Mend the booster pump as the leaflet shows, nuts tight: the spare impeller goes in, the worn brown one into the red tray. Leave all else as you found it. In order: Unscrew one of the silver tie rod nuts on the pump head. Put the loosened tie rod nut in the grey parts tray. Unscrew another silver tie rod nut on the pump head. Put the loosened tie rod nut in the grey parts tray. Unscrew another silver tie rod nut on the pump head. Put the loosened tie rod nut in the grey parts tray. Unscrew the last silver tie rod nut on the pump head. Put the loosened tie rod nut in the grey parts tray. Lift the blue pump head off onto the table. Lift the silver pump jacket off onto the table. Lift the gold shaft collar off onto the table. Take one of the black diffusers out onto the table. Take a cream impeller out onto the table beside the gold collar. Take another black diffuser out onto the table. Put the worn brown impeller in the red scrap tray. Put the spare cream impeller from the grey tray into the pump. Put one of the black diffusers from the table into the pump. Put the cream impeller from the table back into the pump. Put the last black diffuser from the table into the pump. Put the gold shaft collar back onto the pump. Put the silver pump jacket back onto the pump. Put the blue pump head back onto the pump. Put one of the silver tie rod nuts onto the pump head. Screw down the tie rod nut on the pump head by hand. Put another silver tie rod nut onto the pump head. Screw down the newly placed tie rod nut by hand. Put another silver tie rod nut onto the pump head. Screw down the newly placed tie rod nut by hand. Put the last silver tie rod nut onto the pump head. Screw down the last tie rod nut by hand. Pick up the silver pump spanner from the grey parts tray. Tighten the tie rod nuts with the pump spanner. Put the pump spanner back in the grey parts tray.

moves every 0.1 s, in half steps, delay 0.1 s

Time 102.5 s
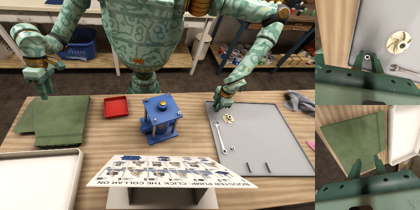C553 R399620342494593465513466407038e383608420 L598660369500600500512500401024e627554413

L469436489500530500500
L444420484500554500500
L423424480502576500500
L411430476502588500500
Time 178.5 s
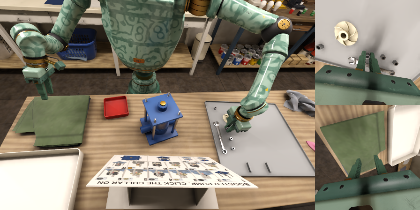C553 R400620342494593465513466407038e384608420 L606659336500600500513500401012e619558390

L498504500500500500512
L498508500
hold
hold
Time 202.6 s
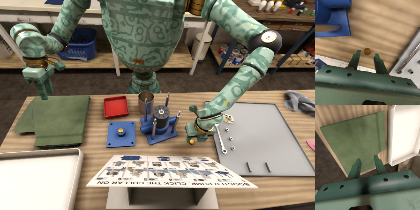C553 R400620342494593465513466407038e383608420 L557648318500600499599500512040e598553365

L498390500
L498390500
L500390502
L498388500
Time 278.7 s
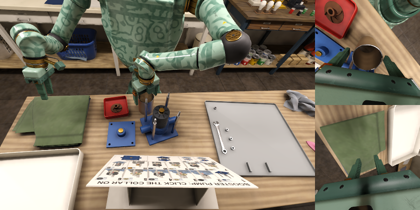C553 R400620342494593465513466407038e384608420 L500640363500600500580500560100e564555350

hold
L500498500500500500460
L500500500500500500460
L500500502500500500460
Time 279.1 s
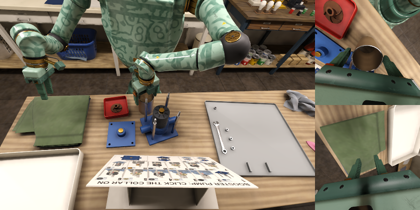C553 R399620342494593465513466407038e384608420 L500640363500600500580500560079e564554350

L500500502500500500490
L500500502500500500490
L500500502500500500490
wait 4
L500468502
L500436502
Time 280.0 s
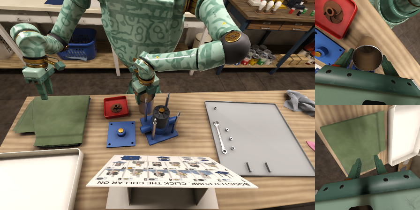C553 R399620342494593465513466407038e384609420 L500638363500600501580499560079e564553350

L498406498
L498392500
L500384498
Re498500500 L500386498e518424516
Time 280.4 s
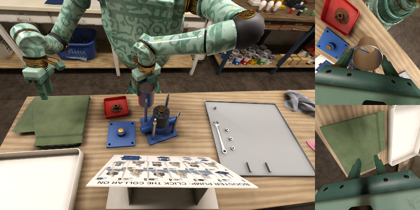C553 R399620342494593465513466407038e384608420 L500618363500600501580499560079e566537351

L500388500
L500390498
L508396483498504502500
L520410466498508502500
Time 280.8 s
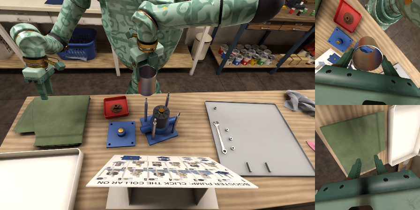C553 R399620342494593465513466407038e383608420 L500596362500600500581500559079e570523356

L538442442500514500500
L552474422500520500500
L559494411500524500500
L559502411498522500500
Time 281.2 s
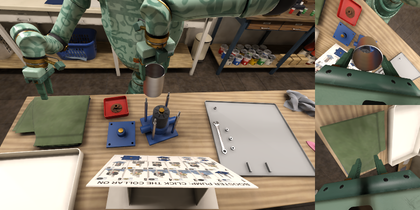C553 R400620342494593465513466407038e383608420 L510589347500600501588500547079e581524359

L548526428498518500500
L535552450498514500500
L517556476e511550491
L505544491e503538494
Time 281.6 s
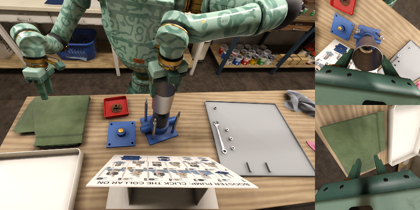C553 R400620342494593465513466407038e383608420 L518598336500600500592500538079e586534359

L500522500e500520496
Le502506500
hold
hold
hold
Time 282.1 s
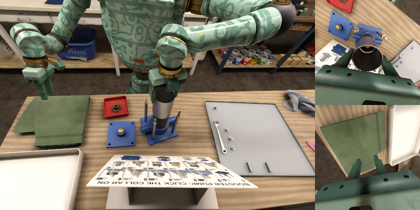C553 R400620342494593465513466407038e384608420 L518601335500600500592500538079e586537358

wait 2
L500506502
L500514504
L500518504
L500514502
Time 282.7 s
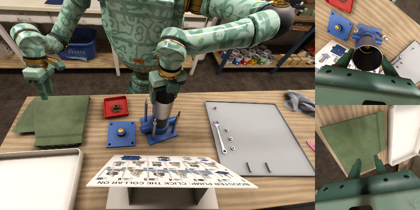C553 R400620342494593465513466407038e384608420 L518604336500600500592500538079e586538358

L500508502
hold
hold
hold
L502508502
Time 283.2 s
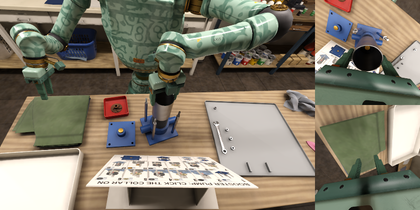C553 R399620342494593465513466407038e384608420 L518606336500600500592500538079e586539358

L502524502
L500536502
L500542502
L500546502
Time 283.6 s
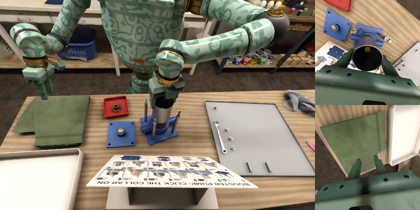C553 R400620342494593465513466407038e384608420 L518613336500600500592500538079e586544357

L500546502
L500542502
L500538502
L500528502
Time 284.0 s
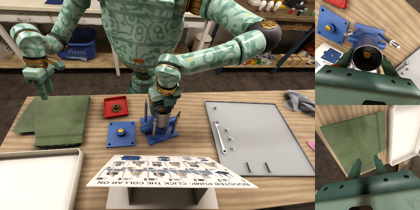C553 R400620342494593465513466407038e384608420 L518623336500600500592500538079e585550356

L500520502
hold
L502504502
hold
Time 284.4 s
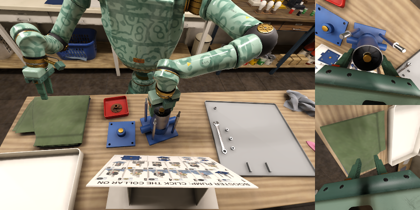C553 R399620342494593465513466407038e384608420 L518625336500600500592500538079e584551356

hold
L502506502500500500521
hold
hold
hold
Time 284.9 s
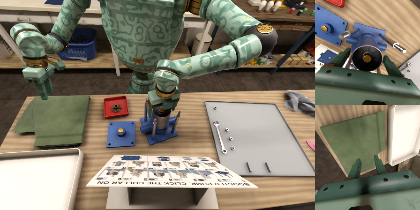C553 R399620342494593465513466407038e384608420 L518626336501600500592500538100e584551356

L500482502
L498450502
L488424497500502500500
L469416491500506500500
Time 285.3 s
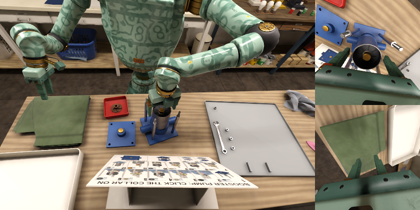C553 R400620342494593465513466407038e384608420 L518620336500600500592500538100e584546356

L442436484500510500500
L417468477500514500500
L401492475502518500462
L396498473500520500500
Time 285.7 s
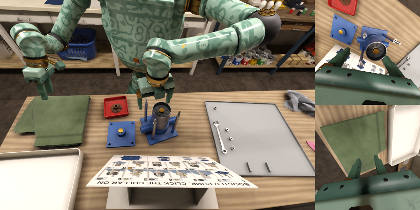C553 R399620342494593465513466407038e384608420 L504609332500600500595500530100e570541351

L396502473500520500500
L397508475498518502500
L407526476498516502500
L425556480498514502500
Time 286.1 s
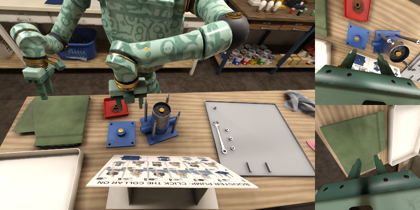C553 R399620342494593465513466407038e384608420 L482610327500600501599500517062e548545348

L452582487
L479598496498504500500
L498604500
L502604500
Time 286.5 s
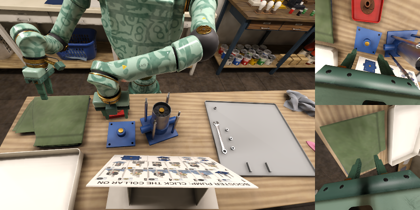C553 R399620342494593465513466407038e384608420 L474627324501600501599499512062e539558350

L502590500
L502570502
L502544502
L502520502
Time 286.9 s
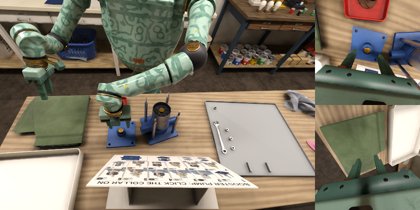C553 R399620342494593465513466407038e384608420 L474644324501600501599499512062e536568352

hold
hold
hold
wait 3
L500526498
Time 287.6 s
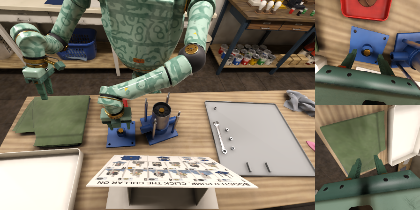C553 R399620342494593465513466407038e384608420 L474646324500600500599500512062e537568352

L498552496
L498556498
L500542498
L500522500
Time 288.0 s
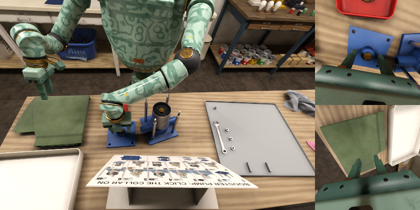C553 R399620342494593465513466407038e384608420 L474655324501600501599499512062e533575355

hold
L500500502
L502500502500500500460
L502500500500500500460
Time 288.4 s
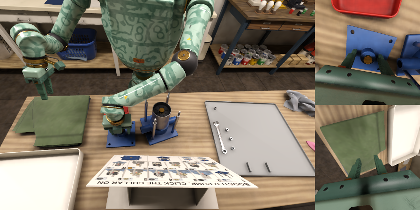C553 R399620342494593465513466407038e384608420 L474657324500600500599500512062e533575355

L500500500500500500460
L500498500498500502460
hold
L500500500500500500500
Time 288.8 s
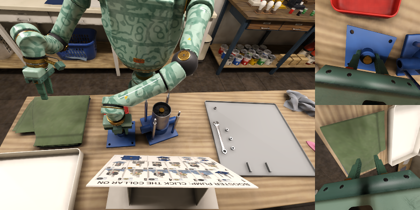C553 R399620342494593465513466407038e384608420 L474657324500600500599500511040e533575355

hold
hold
hold
hold
hold
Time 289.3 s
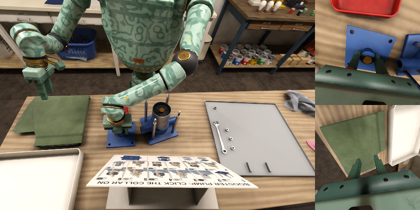C553 R399620342494593465513466407038e384608420 L474657324500600500599500511040e533575355

L500466500
L500432500
L500402500
L498388502
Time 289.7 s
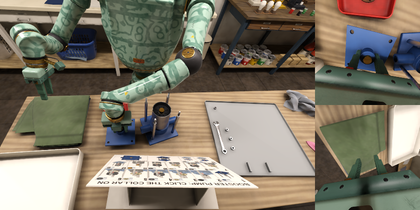C553 R399620342494593465513466407038e384608420 L474646324500600500599500512040e537569352

L498378500
L498378498e517422486
L500382498e513422491
L500382500
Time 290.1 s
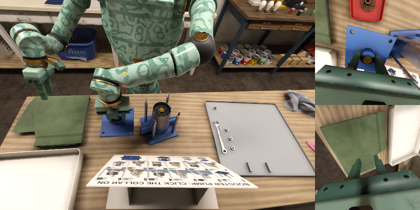C553 R399620342494593465513466407038e384608420 L474622324500600500599500512040e540554349

L500380500
L500380500
L504382502
L514390502500496500500
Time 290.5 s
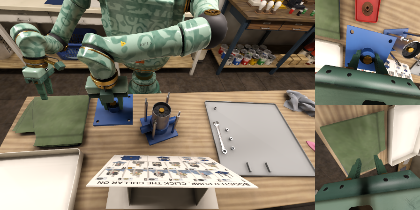C553 R399620342494593465513466407038e384608420 L474598324500600500599500511040e542539349

L551426506500490500500
L586468511500486500500
L606506515500484500500
L606528515500482500500
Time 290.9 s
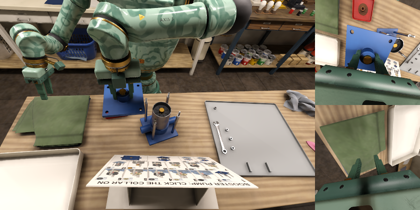C553 R400620342494593465513466407038e384608420 L489591326500600500598500520040e557533350

L604540515500482500500
L600542515502482500500
L596540514502484500500
L588538513500484498500
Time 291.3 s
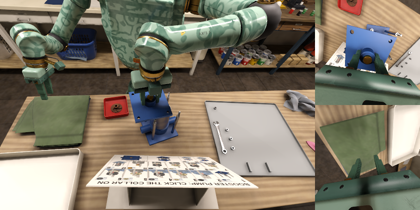C553 R399620342494593465513466407038e384608420 L510600328500600500595500532040e577537354

L564528511500488500500
L541516508500494500500
L521504504
L506498501
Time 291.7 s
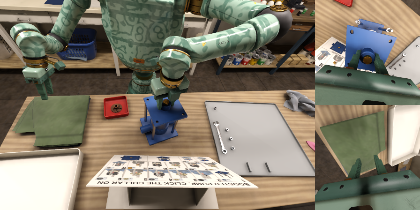C553 R400620342494593465513466407038e384608420 L520605329500600500593500538040e586540358

hold
hold
hold
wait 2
L492500521500498500500
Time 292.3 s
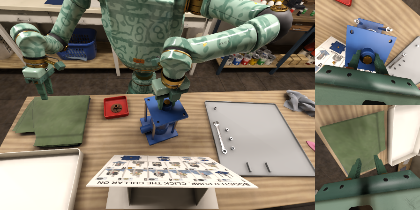C553 R400620342494593465513466407038e384608420 L520605329500600500593500538040e586540358

L484504540500496500500
L486508536
L492512521
L499516508
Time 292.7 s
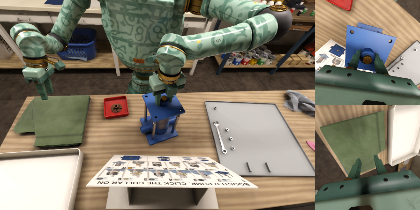C553 R399620342494593465513466407038e384608420 L518608336500600500592500539040e586540357

L500514502
L500508502
L500500502500500500500
hold
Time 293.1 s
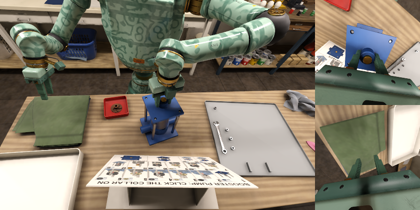C553 R400620342494593465513466407038e384608420 L518610336500600500592500539040e586542357

hold
L500504502
L500512502
L500516502
L500514502
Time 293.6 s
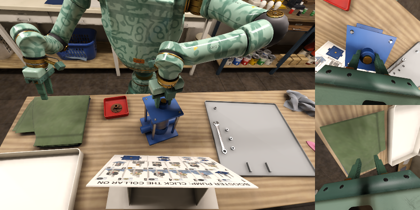C553 R400620342494593465513466407038e384608420 L518613336500600500592500539040e585543357

L500514502
L500514502
hold
hold
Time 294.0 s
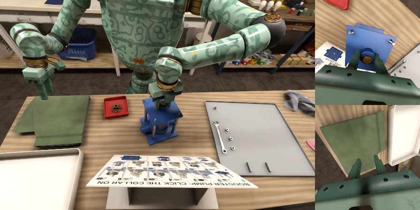C553 R399620342494593465513466407038e384608420 L518616336500600500592500539040e585545357

hold
L500504502500500500523
hold
hold
hold
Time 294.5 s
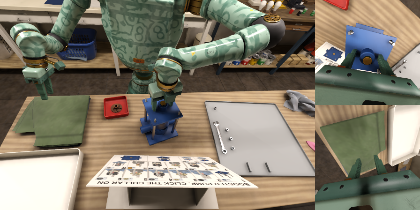C553 R399620342494593465513466407038e384608420 L518616336500600500592500539063e585545357

L504480500500502500500
L510446501500506500500
L536436500500522500500e537478522
L575456502500546500500
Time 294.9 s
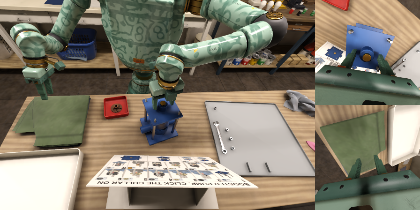C553 R399620342494593465513466407038e384608420 L519609336500600500593500536063e589541359

L605484503500562500500
L617502503502568500500
L615518501502568500462
L609532502500566500500
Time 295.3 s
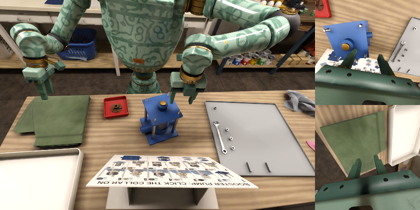C553 R400620342494593465513466407038e384608420 L541606336499600500600501493063e606546372

L605546503500564498500
L601558503500560498500
L595564502500558500500
L593566502500556500500
